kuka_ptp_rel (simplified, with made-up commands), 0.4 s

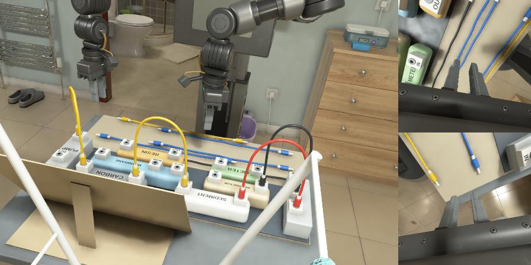R joints 113 43 -125 118 -63 6 -97, 465 -304 131, 1 4 -100, 98 -20 0, 23. L joints 107 6 -115 101 -62 11 -69, 493 53 129, 2 -3 -100, -96 -28 -1, 19. Torso joints 783. Base. Camera 1370 210 648, -83 -17 -53, -25 96 9

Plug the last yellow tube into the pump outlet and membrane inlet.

R: PTP_REL {A1 -2.32, A2 -17.68, A3 -1.99, A4 7.25, A5 -6.58, A6 -3.77, A7 15.35}
L: PTP_REL {A1 0.95, A2 -4.86, A3 -4.31, A4 11.89, A5 -5.93, A6 0.34, A7 5.75}
